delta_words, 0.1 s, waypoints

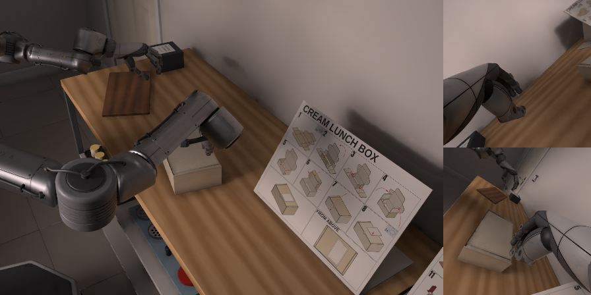R -33 762 1001, -3 97 26, -14 -26 96, 6, tips 17 40 134, 25 62 135, 6 63 135, -11 65 131. L -235 755 1411, 48 87 10, -86 49 -15, 30, tips 15 -29 133, 25 -74 135, 6 -76 135, -12 -78 131. Base. Camera 920, 0 60 80, 100 0 0

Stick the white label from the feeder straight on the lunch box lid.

R right 1 near 1 tipaway 0 open 3t499498501i500501500m500501500r500500500 L left 20 down 1 away 49 cw 1 open 8t499505500i501497500m500499501r500498500 B500499500
